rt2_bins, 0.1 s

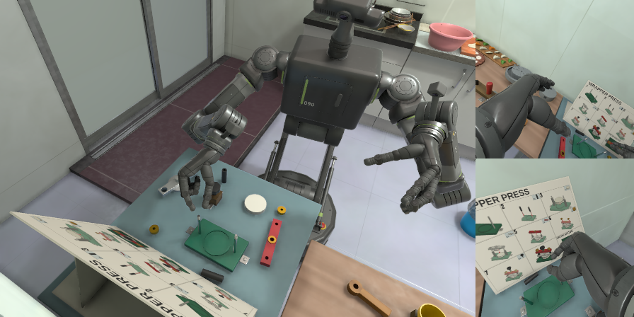R 635 -223 944, 60 38 -71, 57 -82 5, 6, tips 15 32 125, 16 62 126, 6 44 73, -10 40 65, -21 39 58. L 534 158 1095, 55 -73 -40, -82 -57 -9, 96, tips 15 12 123, 21 -106 124, 4 -106 125, -13 -107 122, -28 -104 102. Camera 998 -26 1515, -68 -20 -71, -34 94 6

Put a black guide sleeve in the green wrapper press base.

0 130 130 127 120 126 140 131 128 127 128 128 131 128 128 128 128 128 128 128 128 128 128 128 128 128 128 128 128 0 128 128 128 128 128 128 128 128 128 128 128 128 128 128 128
